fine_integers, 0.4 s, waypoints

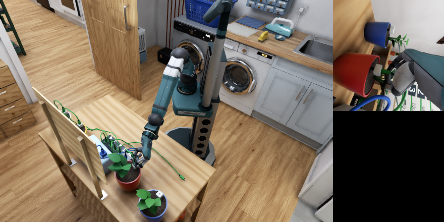R 327 671 144, 72 43 -54, -43 89 13, 2, tips 16 34 106, 18 57 107, 7 45 63. Base. Camera 171 1245 1038, 1 -73 -69, -100 -6 4
32674,67086,14402,-4102,21324,3993,168,1612,3449,10591,1846,5733,10747,653,4501,6274,0,0,0

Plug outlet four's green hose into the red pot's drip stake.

32582,67080,14301,-4084,21315,4021,0,1533,3445,10596,1847,5629,10746,651,4504,6264,-1,2,-2
